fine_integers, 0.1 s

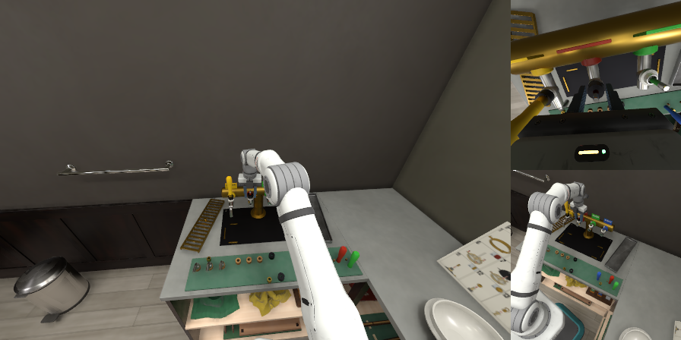R 688 278 225, 0 0 -100, 11 -99 0, 37. Base. Camera 13 162 806, 84 11 -53, 13 -99 0
68786,27802,22475,-31350,-1782,-24,3651,0,0,0

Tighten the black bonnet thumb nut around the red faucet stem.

68822,27841,22510,-29945,-9430,-16,3651,8,0,0
